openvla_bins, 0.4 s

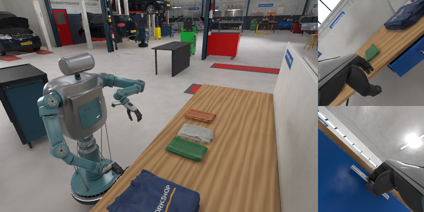R -234 436 1144, 85 46 -26, 25 -78 -57, 0, tips 16 39 123, 21 50 125, 7 48 123. L -180 102 1338, 18 91 37, -87 -3 49, 50, tips 15 -14 124, 21 -79 126, 4 -79 126. Base. Camera 1623, -3 -89 -45

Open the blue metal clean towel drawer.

120 126 132 128 128 128 0 128 128 128 128 128 128 128 128 128 128 128 128 128 128 128 133 128 128 128 128 128 128 128 128 128 128 128 128
